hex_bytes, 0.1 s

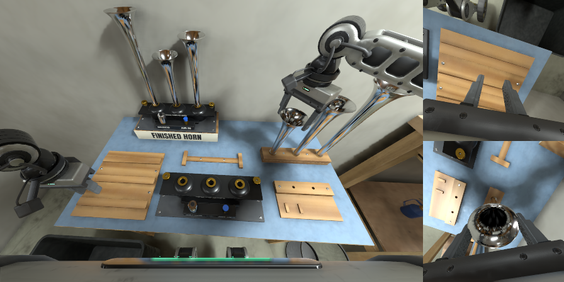R 255 299 330, 1 100 0, -54 0 84, 80. L -365 419 148, 0 100 0, -100 0 -2, 36. Base. Head 0 52. Camera 517, 0 78 62, 100 0 0

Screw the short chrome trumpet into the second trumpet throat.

800800800800800800550800800800800800800AC9800800800800800
